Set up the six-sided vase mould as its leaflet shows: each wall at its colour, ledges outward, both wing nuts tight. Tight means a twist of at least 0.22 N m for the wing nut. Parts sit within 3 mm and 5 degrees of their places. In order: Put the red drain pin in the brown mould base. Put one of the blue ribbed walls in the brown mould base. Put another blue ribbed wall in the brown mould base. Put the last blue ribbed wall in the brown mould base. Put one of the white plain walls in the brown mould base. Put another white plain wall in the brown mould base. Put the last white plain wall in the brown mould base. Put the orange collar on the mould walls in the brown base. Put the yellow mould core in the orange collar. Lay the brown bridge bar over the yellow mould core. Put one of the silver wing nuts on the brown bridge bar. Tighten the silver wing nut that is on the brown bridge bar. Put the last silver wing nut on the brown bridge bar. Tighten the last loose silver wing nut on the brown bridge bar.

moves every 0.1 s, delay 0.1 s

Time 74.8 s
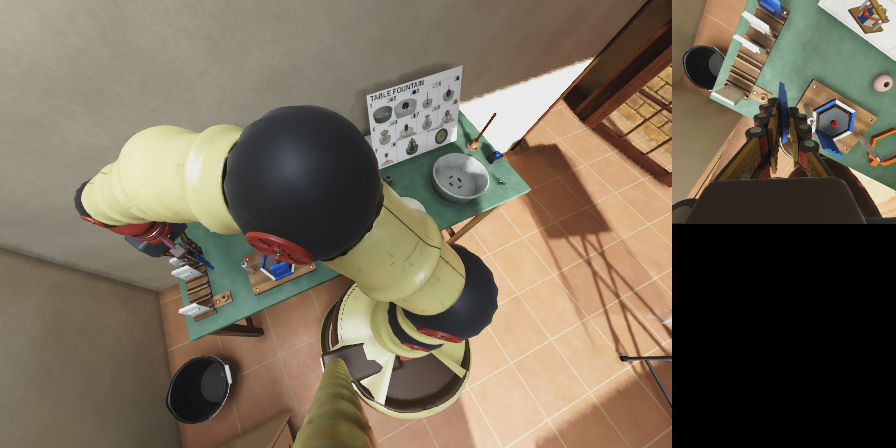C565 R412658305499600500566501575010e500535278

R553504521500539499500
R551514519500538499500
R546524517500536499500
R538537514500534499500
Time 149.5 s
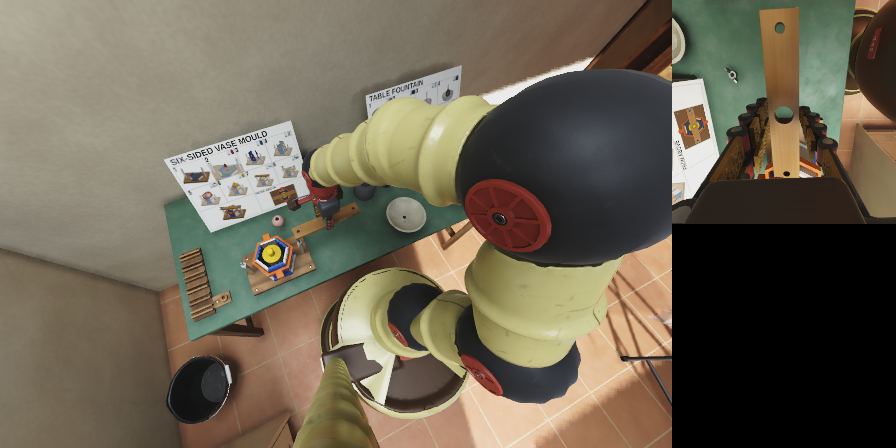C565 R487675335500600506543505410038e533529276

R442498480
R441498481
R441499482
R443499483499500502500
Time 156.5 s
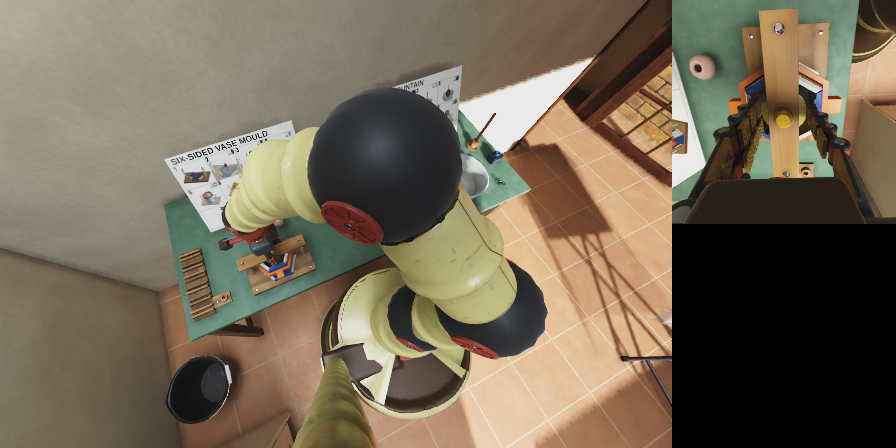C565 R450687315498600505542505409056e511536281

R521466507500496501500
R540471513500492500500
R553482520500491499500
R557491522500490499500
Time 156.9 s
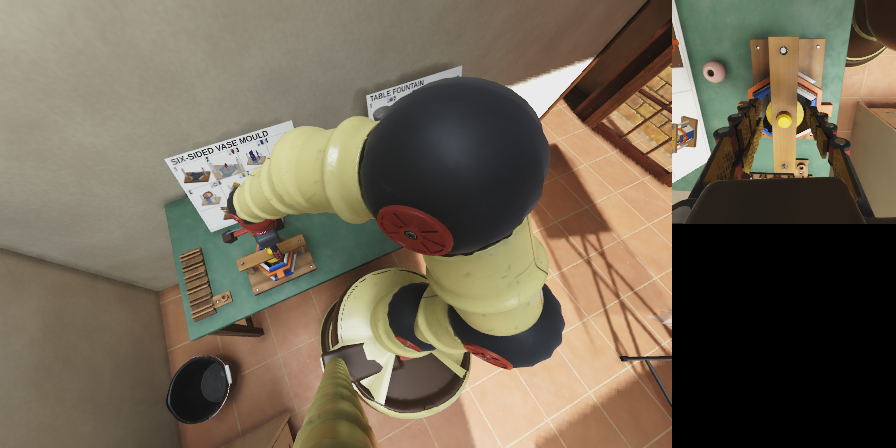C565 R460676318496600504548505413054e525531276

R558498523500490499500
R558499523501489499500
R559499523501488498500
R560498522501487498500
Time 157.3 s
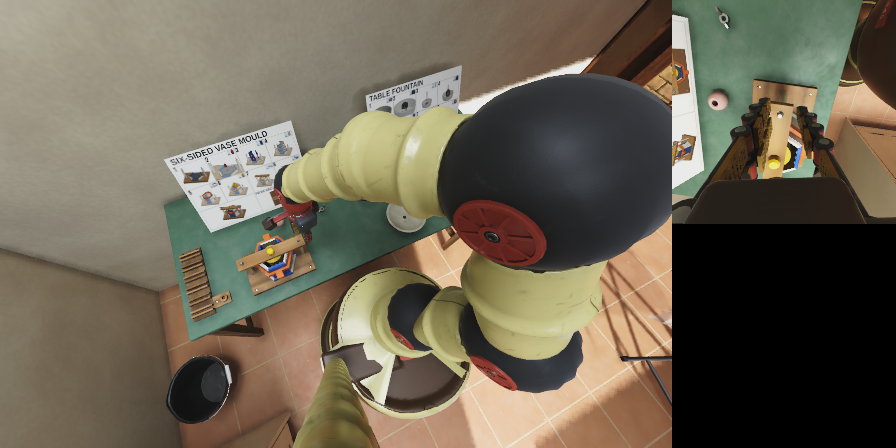C565 R482675327495600503560505420032e535529273

R560499522501487498500
R560499523501487498500
R560499523501487497500
R560499523501486497500
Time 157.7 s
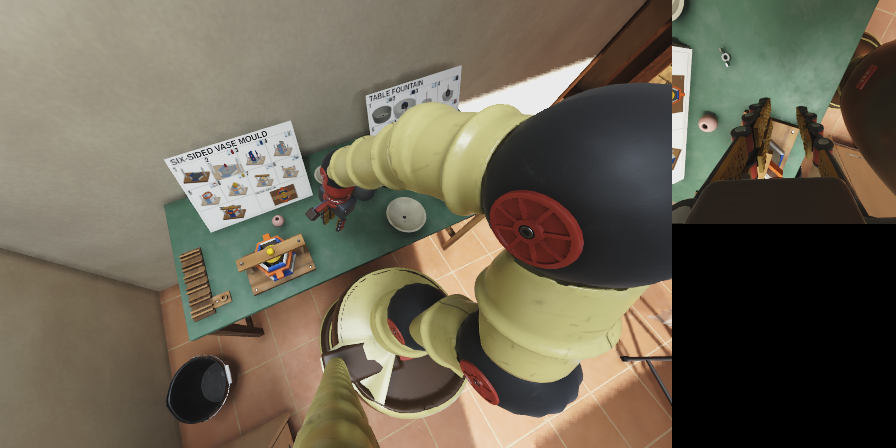C565 R504675337495600502574505432032e539529272

R560499522501486498500
R560499523501486498500
R560499523501485497500
R560500522501485497500
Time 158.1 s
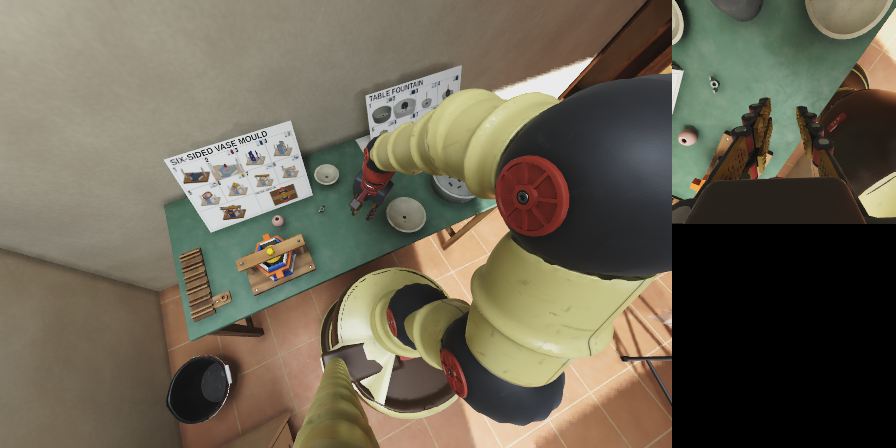C565 R527675346495600502585505448032e541529276

R560500522500485497500
R561499522500484497500
R560499523501484497500
R560499522501484498500
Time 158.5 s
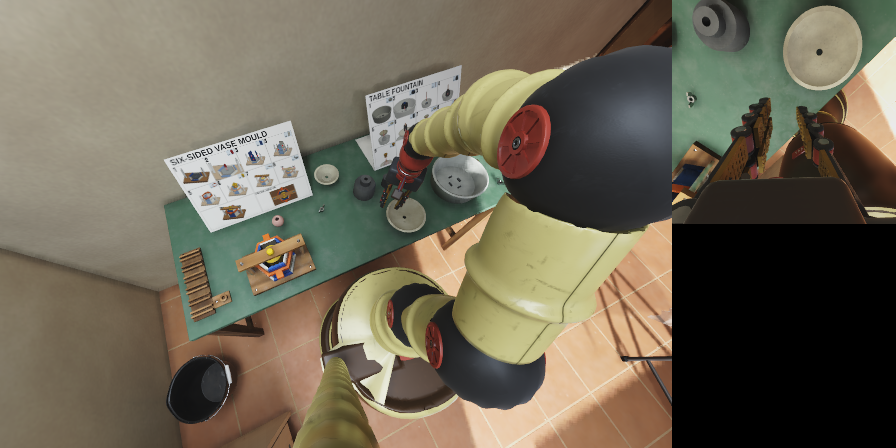C565 R550675355496600501594504467032e546530284

R560499522500484498500
R560499522500484497500
R559500522500484497500
R559500522501484498500
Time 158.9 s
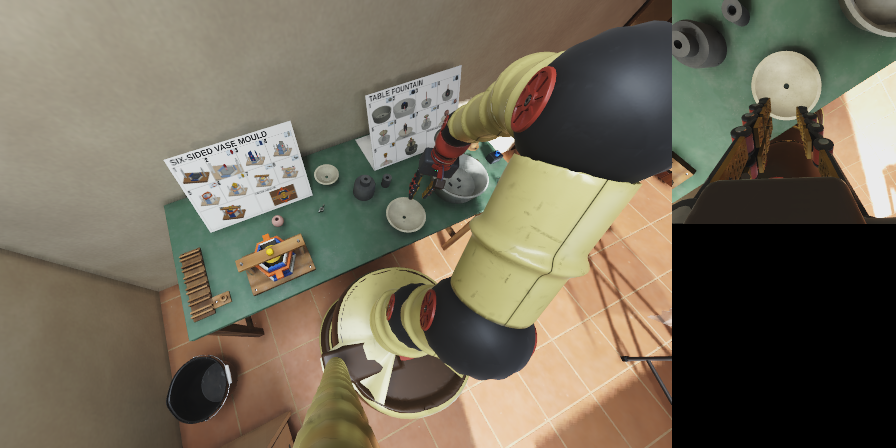C565 R572675364496600500599504488032e553533294

R559499522501485498500
R559499522501485498500
R558499522500485497500
R558499521500484498500
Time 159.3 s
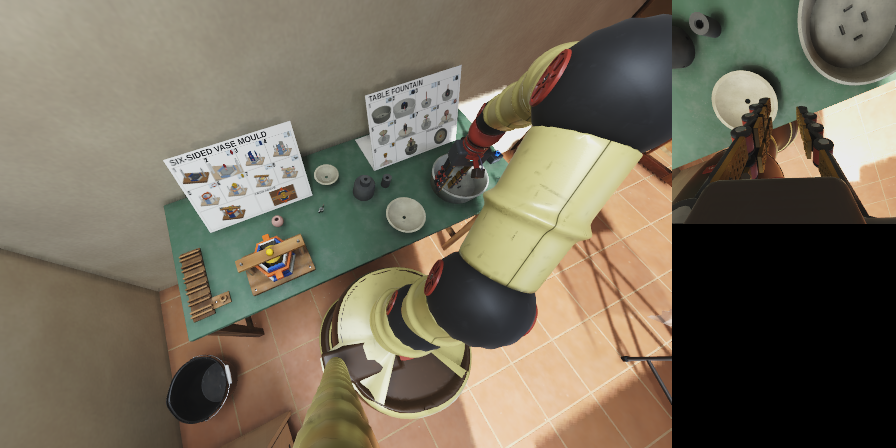C565 R592675372496600500600504507032e561537301

R557499521501485498500
R558499522501485498500
R557500521501486498500
R557501522501486498500
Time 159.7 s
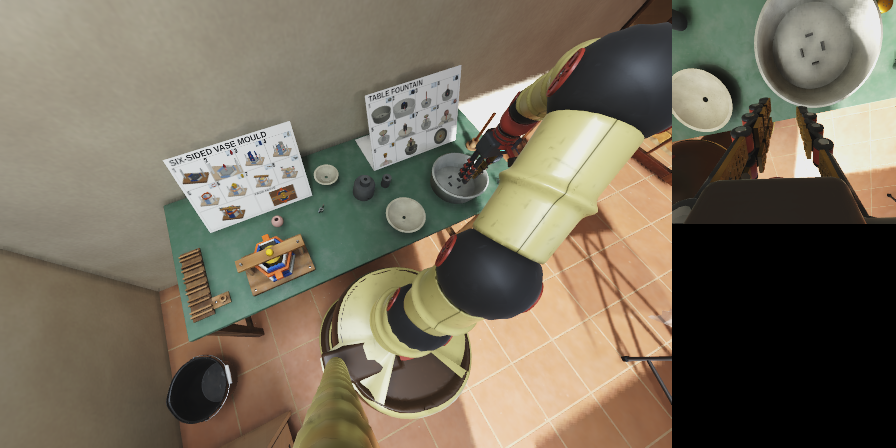C565 R618675382497600499595503530032e575545312

R557503522501486498500
R557506521500486498500
R556509521500487498500
R555514521501487498500
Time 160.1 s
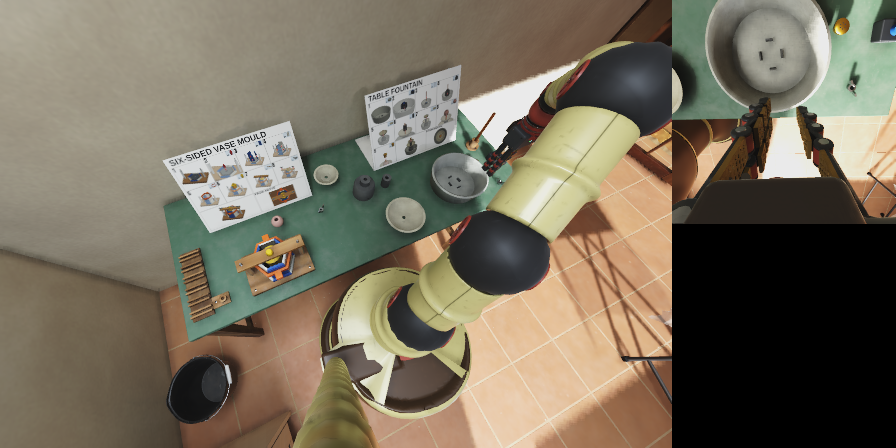C565 R640677391498600499588502547032e588555321

R554519520501488498500
R551525519501489499500
R545534517501489499500
R539542515501489498500
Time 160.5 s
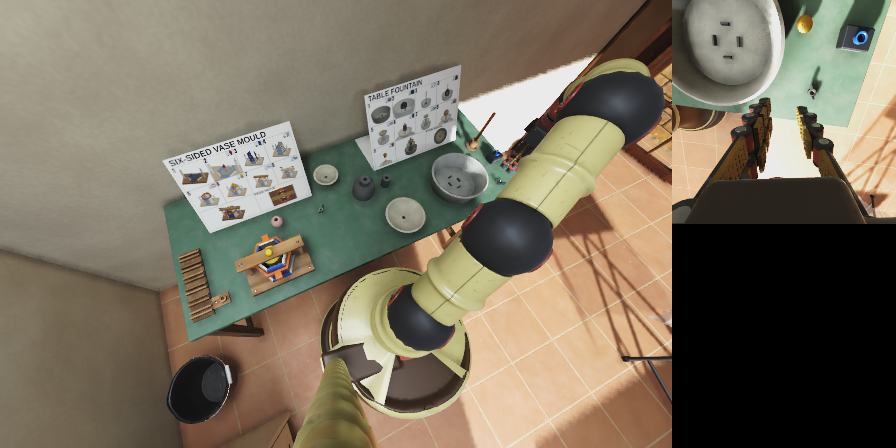C565 R661686399498600499579502561032e601572330

R529549510501490498500
R519550507501492498500
R508542503502494498500
R503529501
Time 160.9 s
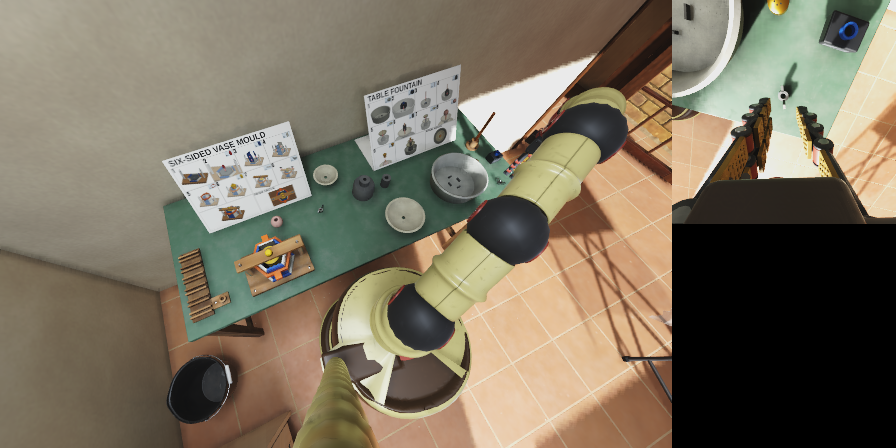C565 R671705403499600499571502571032e608588335

R499514499501498499500
hold
R499500499
hold
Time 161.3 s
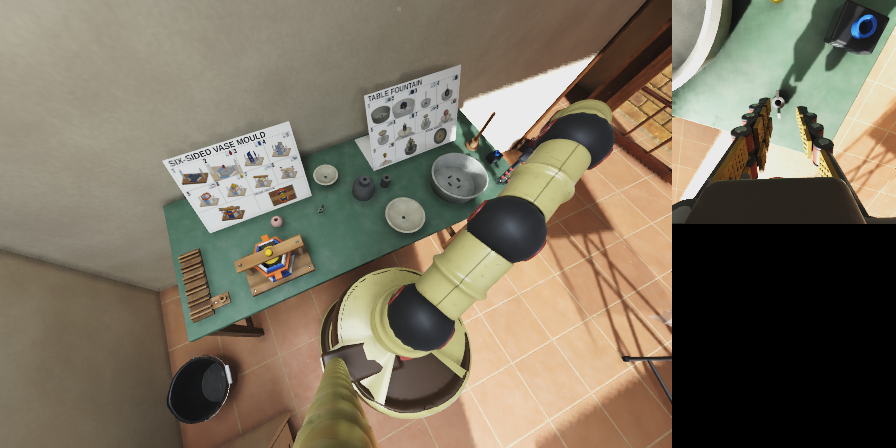C565 R671711403500600500569500572032e609590335

hold
hold
hold
R498497499
R497497499
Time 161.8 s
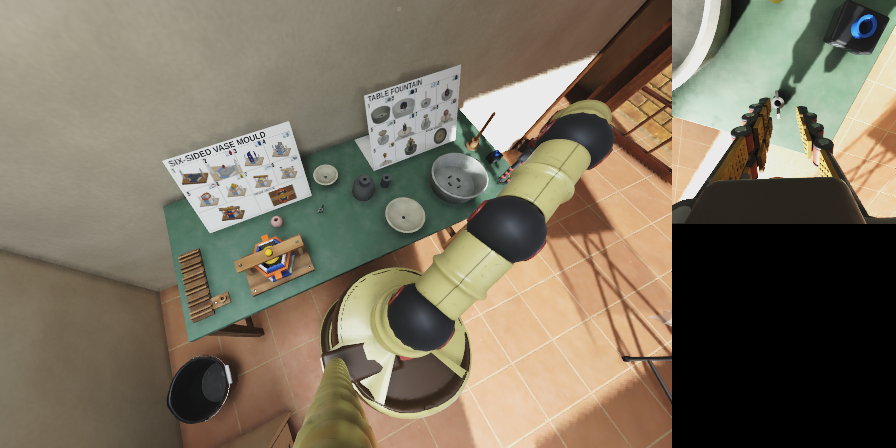C565 R671711403500600500569500572032e609590335

hold
hold
hold
R496507497
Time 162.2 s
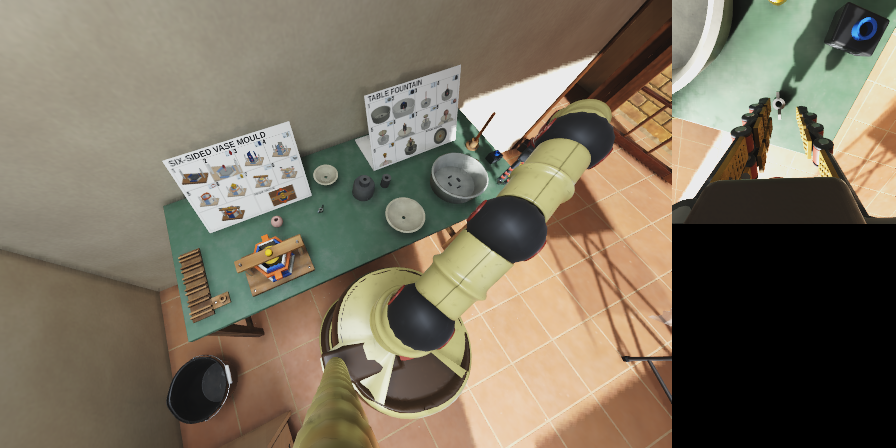C565 R671711404500600500569500572032e609590336

R493514497500499500500
R493519497
R497516499
R499509499
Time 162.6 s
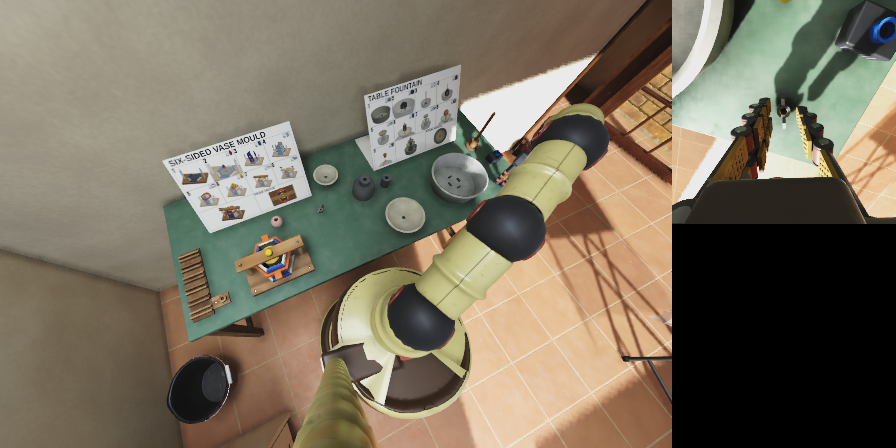C565 R669718403500600499568501573032e609593336

R499503498
hold
hold
hold
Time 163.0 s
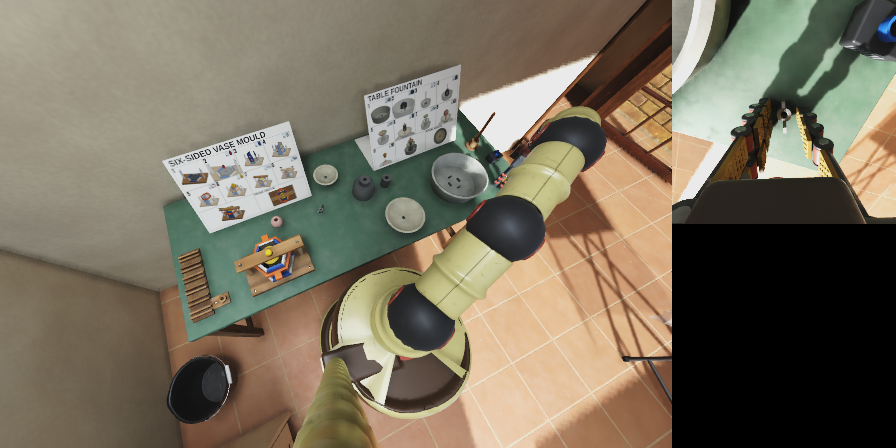C565 R669719403500600500568500573032e609594337

R499498499500500500475
hold
hold
hold
hold
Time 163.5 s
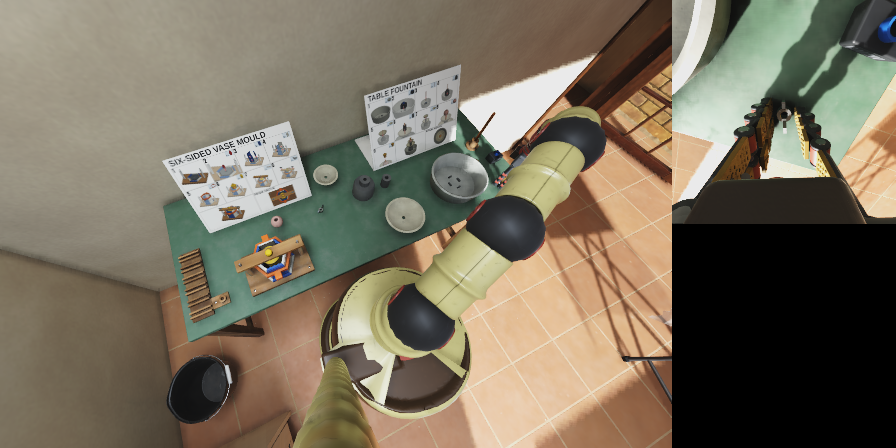C565 R669719403500600500568501573020e609594337

hold
hold
hold
hold
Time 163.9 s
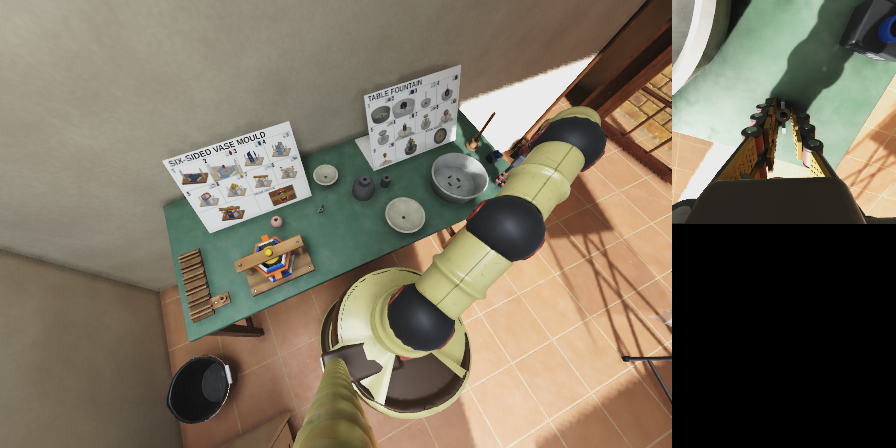C565 R669719403500600500568501573016e609594337

hold
R499482499501499500500
R497465498501497500500
R492447496500495499500
R484443492499494500500
R476443490500494500500
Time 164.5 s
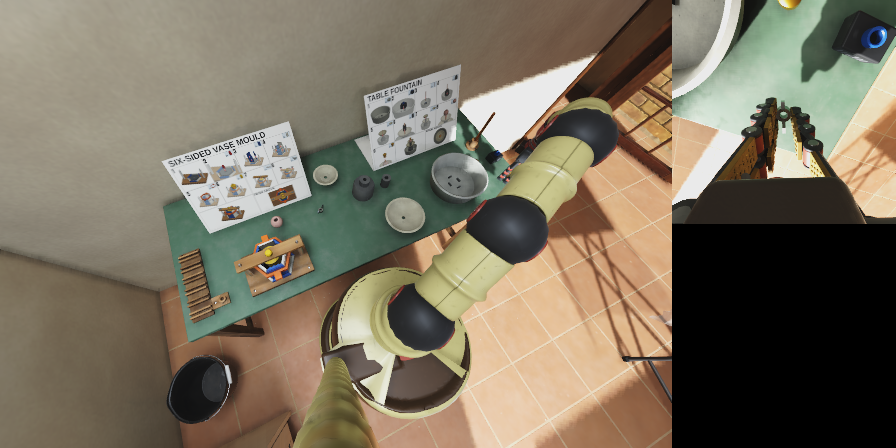C565 R667705402501600500565499576016e604581333

R468448487500493501500
R459456484499493501500
R453461482499492501500
R448469480499492501500
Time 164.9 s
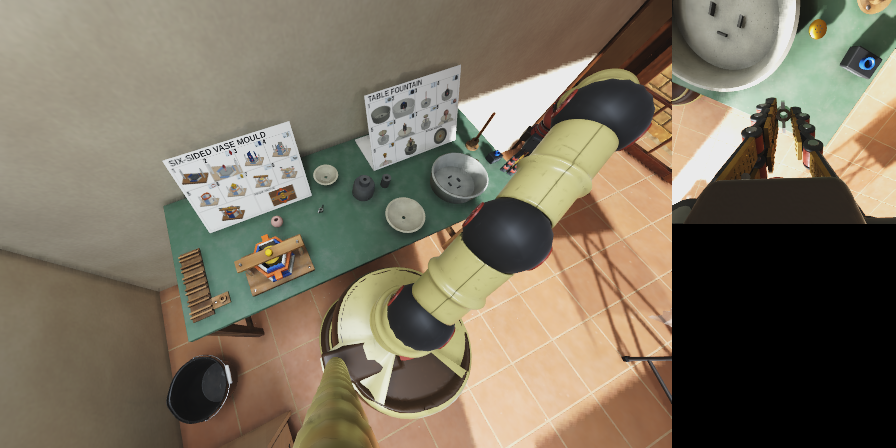C565 R654686397501600501558499582016e593562325

R446474478499491501500
R444480477499491501500
R443484477499490501500
R442488477499490501500
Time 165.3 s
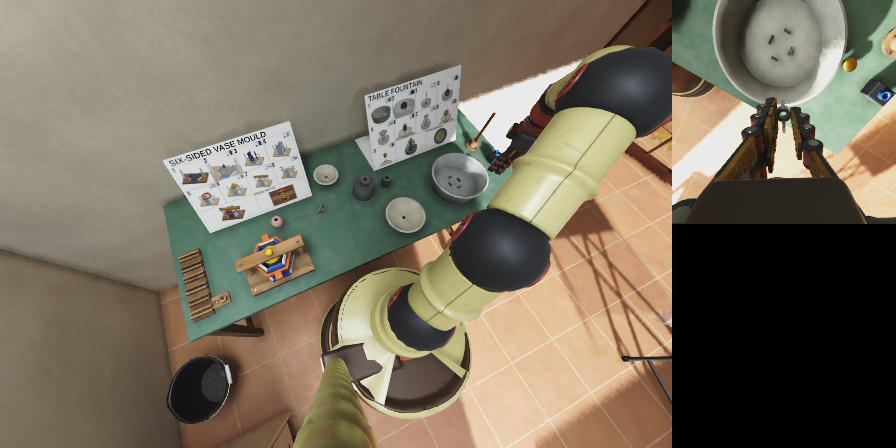C565 R634677389501600501547499588016e580549316

R442491477499490501500
R441493477499490501500
R441496477500490501500
R441497476500490501500
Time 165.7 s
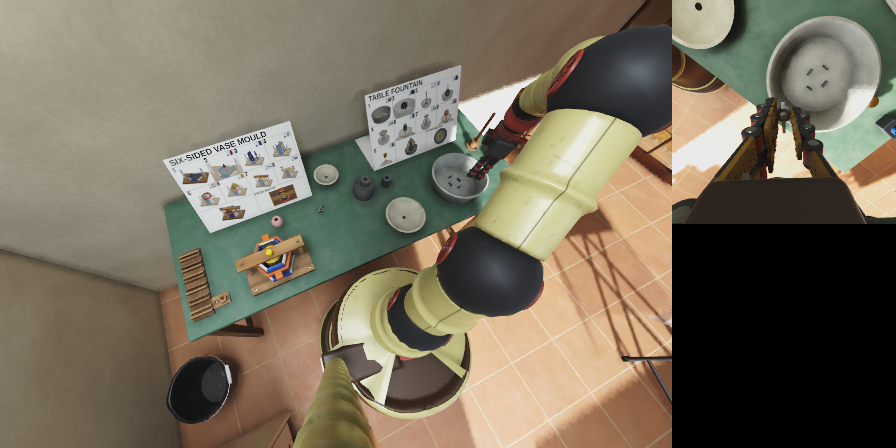C565 R611674380501600500534499594016e567540307

R441498476500490501500
R441498477499489501500
R441499477499489501500
R441499477499489501500
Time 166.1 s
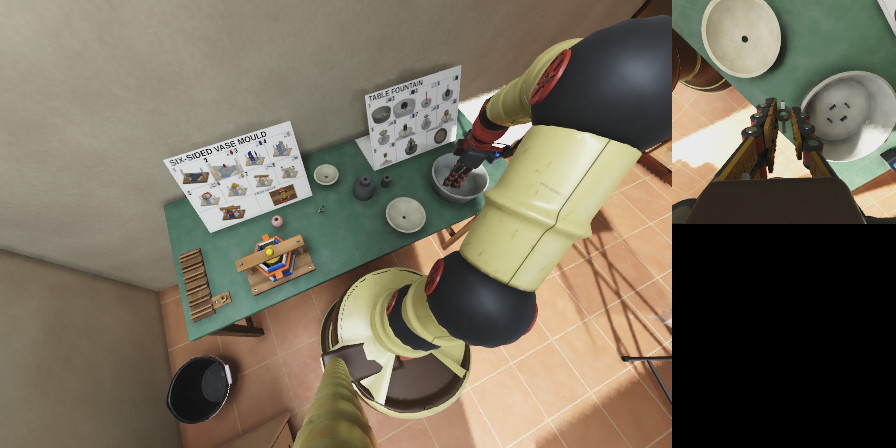C565 R589674371501600500520499598016e556535297

R441499477500490502500
R440499476500489502500
R441498476500489501500
R441498477499489501500
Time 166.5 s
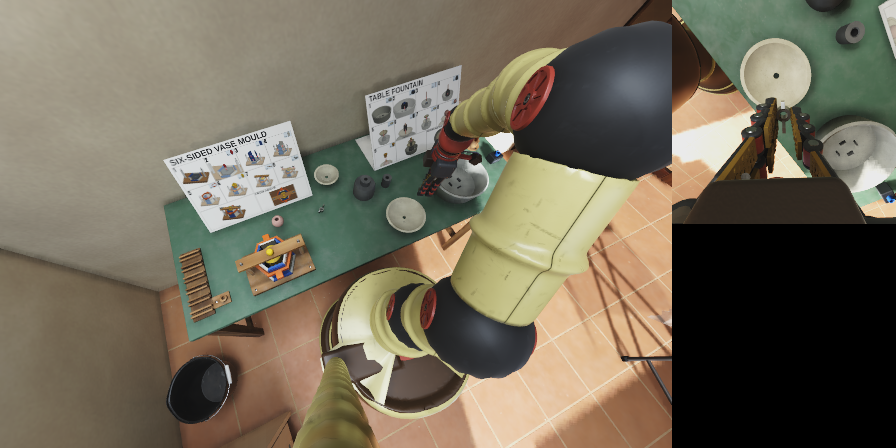C565 R569674363501600501508499600016e549532290

R441499477499490502500
R441499477499490502500
R441499476500490502500
R441499476500489502500
